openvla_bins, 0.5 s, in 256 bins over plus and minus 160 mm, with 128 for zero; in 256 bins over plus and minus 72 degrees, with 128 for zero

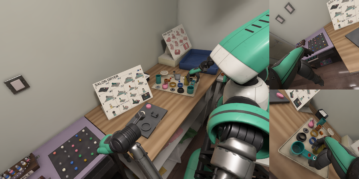R 493 -70 1184, 15 79 59, -86 -19 48, 41, tips 15 19 124, 24 74 125, 6 75 125, -10 40 66, -21 39 59. L -73 254 557, 15 79 59, 84 21 -49, 96, tips 15 12 123, 21 -106 124, 4 -106 125, -13 -107 122, -28 -104 102. Base. Camera 799, -15 -79 -59

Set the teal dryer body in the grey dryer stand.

130 144 141 129 128 128 117 128 128 128 128 128 128 128 128 128 128 128 128 128 128 128 128 128 128 128 128 128 255 128 128 128 128 128 128 128 128 128 128 128 128 128 128 128 128 128 128
